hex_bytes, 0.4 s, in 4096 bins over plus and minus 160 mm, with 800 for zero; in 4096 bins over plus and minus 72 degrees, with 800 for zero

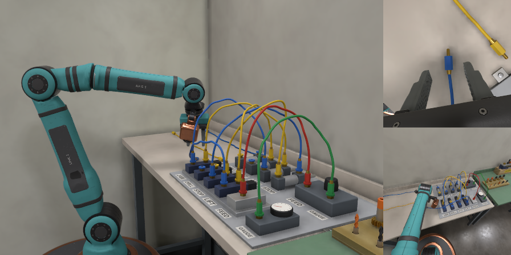R 9 373 1431, 3 98 22, 99 -1 -11, 50. Camera 453, 0 21 98, 100 2 0

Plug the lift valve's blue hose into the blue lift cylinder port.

7B27F98F87E67FF880C9B
